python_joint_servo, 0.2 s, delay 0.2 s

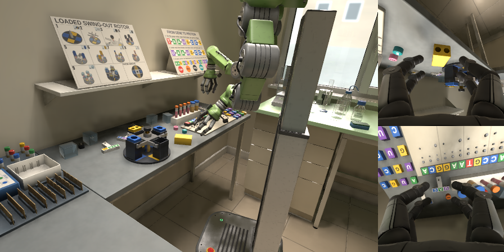R joints 40 -13 71 51 54 -140 -54, 404 -471 186, 0 0 -100, 39 92 0, 43, tips 19 -30 146, 18 29 146, -18 30 147, -18 -29 146. L joints -72 -42 66 64 -2 -114 46, 313 -9 88, 57 28 -77, -44 90 0, 70, tips 18 43 146, 18 -43 146, -18 -43 146, -18 43 147. Torso joints 811. Base. Camera -13 1083 527, 31 -88 -35, -93 -35 7
right.servo_j([0.703, -0.234, 1.238, 0.897, 0.942, -2.439, -0.936])
right.gripper.move(0.043)
right.move_thumb(0.019, -0.030, 0.146)
right.move_index(0.018, 0.029, 0.146)
right.move_middle(-0.018, 0.030, 0.147)
right.move_ring(-0.018, -0.029, 0.146)
left.servo_j([-1.263, -0.736, 1.144, 1.113, -0.030, -1.993, 0.804])
left.gripper.move(0.070)
left.move_thumb(0.018, 0.043, 0.146)
left.move_index(0.018, -0.043, 0.146)
left.move_middle(-0.018, -0.043, 0.146)
left.move_ring(-0.018, 0.043, 0.147)
torso.move(0.811)
base.move(0.000, 0.000, 0.000)

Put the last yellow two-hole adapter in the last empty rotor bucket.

right.move_ring(-0.018, -0.030, 0.146)
left.servo_j([-1.248, -0.726, 1.129, 1.107, -0.046, -1.965, 0.786])
